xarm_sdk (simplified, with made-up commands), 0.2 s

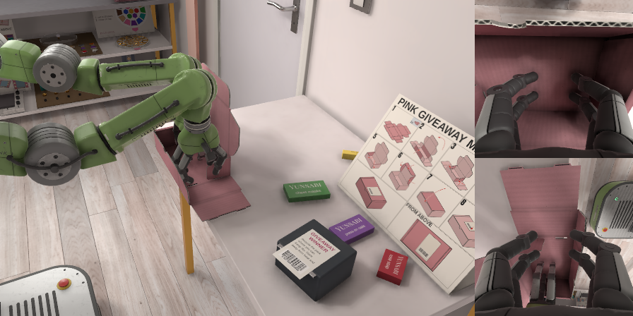R 550 -163 812, 8 17 -98, -100 2 -8, 50, tips 19 -33 146, 18 33 146, -18 33 146, -18 -33 147. L 582 1 757, 1 0 -100, 1 100 0, 51, tips 19 34 146, 18 -33 146, -18 -35 146, -18 35 146. Base. Camera 254 -938 1434, 37 73 -58, 89 -45 2
right.set_servo_cartesian([549.9, -163.3, 811.8, -175.3, 10.0, -90.4])
right.set_gripper_position(337)
right.move_thumb(18.6, -33.0, 146.3)
right.move_index(18.4, 33.0, 146.4)
right.move_middle(-18.4, 33.5, 146.4)
right.move_ring(-18.4, -32.9, 146.6)
left.set_servo_cartesian([581.7, 0.5, 757.3, -179.9, 0.7, 179.2])
left.set_gripper_position(345)
left.move_thumb(18.7, 34.4, 146.5)
left.move_index(18.4, -32.8, 146.1)
left.move_middle(-18.4, -34.6, 146.3)
left.move_ring(-18.4, 34.6, 146.4)
base.move(0.0, 0.0, 0.0)

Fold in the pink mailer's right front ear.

right.set_servo_cartesian([518.9, -194.6, 821.8, -176.1, 10.0, -90.4])
right.move_thumb(18.6, -33.5, 146.3)
right.move_middle(-18.4, 33.9, 146.6)
right.move_ring(-18.4, -33.1, 146.5)
left.set_servo_cartesian([579.3, 2.8, 742.2, -180.0, 0.0, 179.5])
left.set_gripper_position(387)
left.move_thumb(18.4, 34.2, 147.0)
left.move_index(18.4, -38.4, 148.0)
left.move_middle(-18.4, -32.2, 146.3)
left.move_ring(-18.4, 35.3, 148.4)
base.move(0.2, 0.0, 0.0)
